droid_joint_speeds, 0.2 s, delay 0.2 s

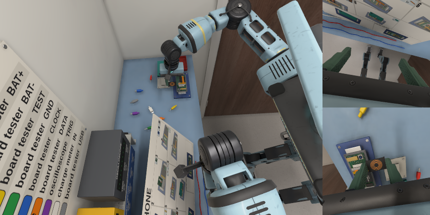R joints -17 123 39 94 110 -73 -64, 529 -423 67, 1 0 -100, 100 -4 1, 41. L joints 147 25 -88 99 -66 98 -103, 460 77 217, 0 0 -100, 0 -100 0, 110. Torso joints 326. Base. Camera 555 204 796, 5 -55 -83, -99 5 -9

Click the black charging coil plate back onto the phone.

[0.20, -0.35, -0.14, 0.17, -0.21, -0.10, -0.07, 0.72, 0.00, 0.00, 0.00, 0.00, 0.00, 0.00, 0.00, 0.00, 0.000, 0.000, 0.000, 0.00]
